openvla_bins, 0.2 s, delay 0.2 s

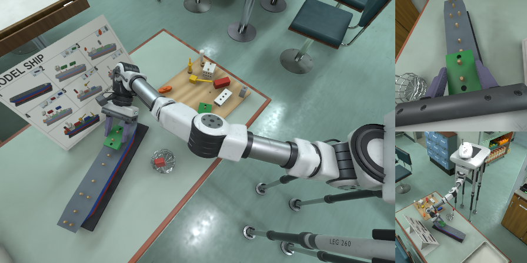R -294 16 705, -28 92 27, -94 -33 12, 56. Base. Camera 1625, 3 -42 -91

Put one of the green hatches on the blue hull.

127 129 131 128 128 128 102 128 128 128
